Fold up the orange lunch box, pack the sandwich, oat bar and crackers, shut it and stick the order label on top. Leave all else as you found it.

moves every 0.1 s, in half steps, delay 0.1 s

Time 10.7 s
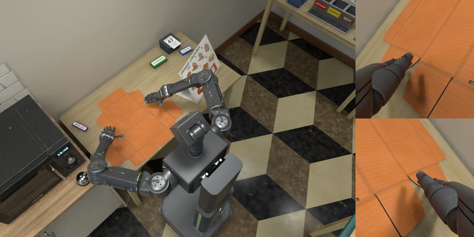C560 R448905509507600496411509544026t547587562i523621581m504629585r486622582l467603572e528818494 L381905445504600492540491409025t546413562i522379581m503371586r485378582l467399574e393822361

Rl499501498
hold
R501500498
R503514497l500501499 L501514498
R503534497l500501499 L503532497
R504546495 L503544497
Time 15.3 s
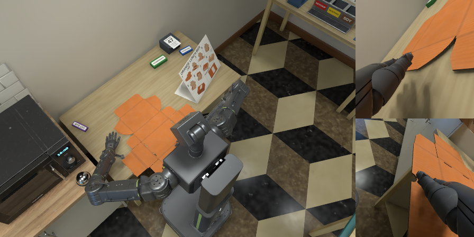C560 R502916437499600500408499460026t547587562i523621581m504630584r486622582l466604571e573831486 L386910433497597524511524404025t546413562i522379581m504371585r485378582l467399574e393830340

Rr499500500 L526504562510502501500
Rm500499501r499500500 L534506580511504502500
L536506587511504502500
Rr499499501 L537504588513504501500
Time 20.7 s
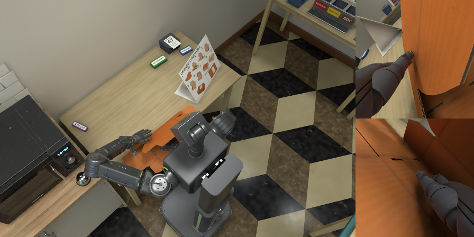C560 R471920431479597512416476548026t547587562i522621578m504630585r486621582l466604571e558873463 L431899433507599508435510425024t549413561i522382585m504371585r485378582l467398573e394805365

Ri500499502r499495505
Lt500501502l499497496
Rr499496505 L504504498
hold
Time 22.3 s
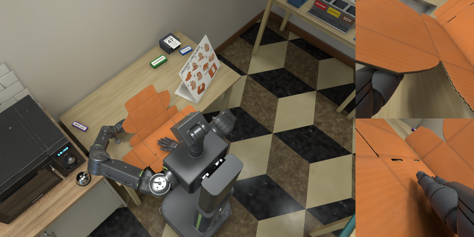C560 R471919431479597512416476548025t547587562i522621581m504629585r485621583l466604571e558872463 L400895451506599509449510415025t548414564i522382585m504371585r485378582l467398574e395811369

R503448497m500489510r500499501e516508482 L411486417493434505500
R504450498m500490507r500502498e513506485 L426462414492436503500l500501500
R503464500m499502498r500503497 L438440422492442503500e497420436
Rm499511491 L450428433493448502500e498434432
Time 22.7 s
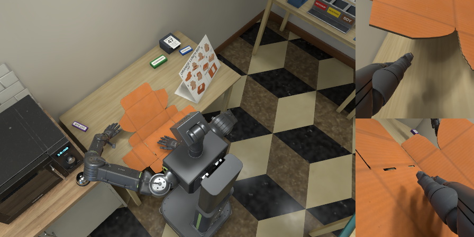C560 R471913431481598510415479548019t547587562i522621581m504616597r485619585l466604571e561873461 L385894440501600507481507402024t546413563i522382585m504371585r485378582l467399574e393805360

L466440454496462502500l500497496e499456446
Rm500507493 Le500476466
hold
Rm500502497
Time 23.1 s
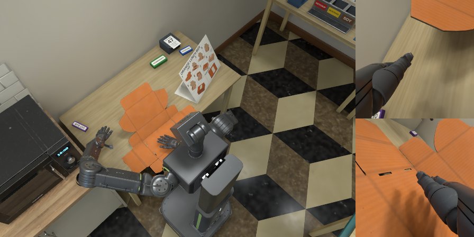C560 R471911431482598510415479548024t547587562i522621581m503627588r485621582l466604571e561874460 L378885431499600504505504400024t546413563i522382585m504371585r485378582l467400575e393796351

Rm500501498
Ll499498497
hold
hold
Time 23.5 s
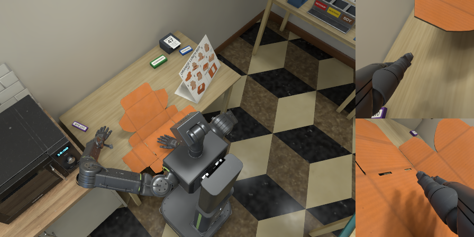C560 R471911431482598510415479548025t547587562i522621581m504629585r485621582l466604571e561874460 L378885431499600504506504400024t546413563i522382585m504371585r485378582l467399575e393795350

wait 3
B497500500
B486499500
L504498498 B471497499
B456495499
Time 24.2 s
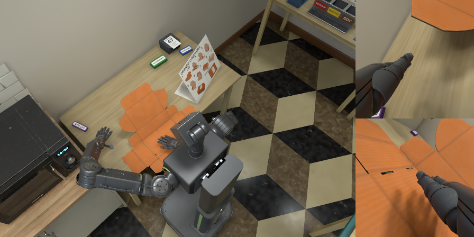C560 R473911429482598509415480548025t547587562i522621581m504629585r485621582l466604571e562874459 L379886430500600503506503400024t546413563i522382585m504371585r485378582l467399575e394795349

B446494499
B441494499
B443494498
B452495498
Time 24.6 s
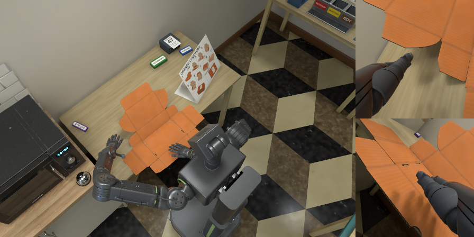C560 R492910415482598510415479548025t547587562i522621581m504629585r485621582l466604571e579874446 L398884415499600504505504400024t546413563i522382585m504371585r485378582l467399575e410795337

B466496499
L496504505498500499500 B483498500
L496504505
hold
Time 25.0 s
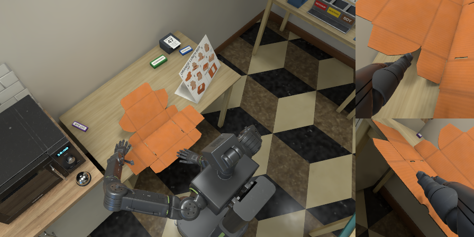C560 R502910407481598510415479549025t547587562i522621581m504629585r485621582l466604571e591874437 L409884408499600504505504400024t546413563i522382585m504371585r485378582l467399575e422796328

hold
hold
hold
hold
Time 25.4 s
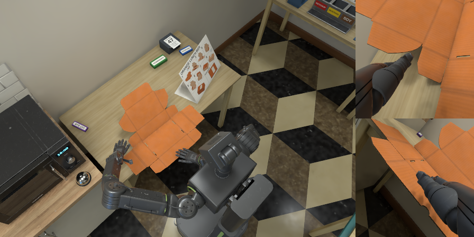C560 R501911408482598510415479549025t547587562i522621581m504629585r485621582l466604571e591874437 L407885409500600503505503400024t546413563i522382585m504371585r485378582l467399575e422796328

hold
hold
hold
hold
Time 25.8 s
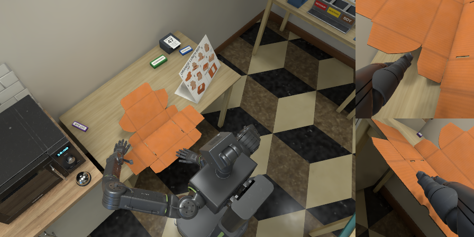C560 R501911408482598510415479549025t547587562i522621581m504629585r485621582l466604571e591874437 L407885409500600503505503400024t546413563i522382585m504371585r485378582l467399575e422796328

hold
Lt505503501i500499498m500501501
Lt518520512i498507507m500508507r501503503l500500499
Lt516545528i497515513m500518514r502509509l502501501
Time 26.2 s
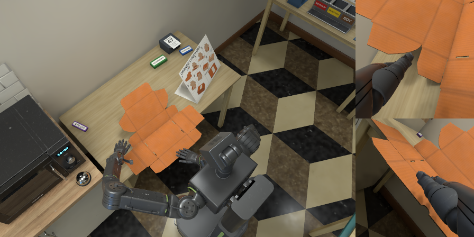C560 R501911408482598510415479549025t547587562i522621581m504629585r485621582l466604571e591874437 L407885409500600503505503400025t549414563i522383585m504372586r485378582l467399575e422795328

Lt494568538i497522515m500527515r503520515l505506506
Lt456577530i497521512m500526511r504527516l507507507
Lt455556515i498514507m500521507l507509507
Lt468532501i499507503m500512503r501512505
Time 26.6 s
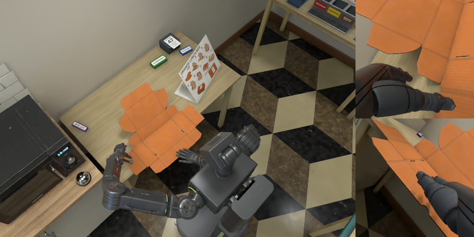C560 R501911408482598510415479549025t547587562i522621581m504629585r485621582l466604571e591874437 L407885409500600503505503400073t538489605i518406602m504402603r489402599l473406582e422795328

Lt487514498
Lt495506498l501502501
Lt495502499l501501501
hold
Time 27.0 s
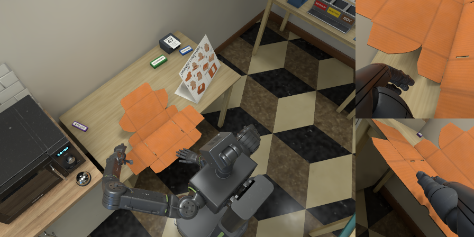C560 R501911408482598510415479549025t547587562i522621581m504629585r485621582l466604571e591874437 L407885409500600503505503400081t516511603i517411604m504410605r489409602l476412585e422795328

R521504500502502501500e526498488 L524500512500514500500
R551512499502506504500e563494473 L553504530499536502500
R572522499505508507500e590488459 L580508548497554500500
R578532498505510507500e589482461 L595510558497564500500l500499500
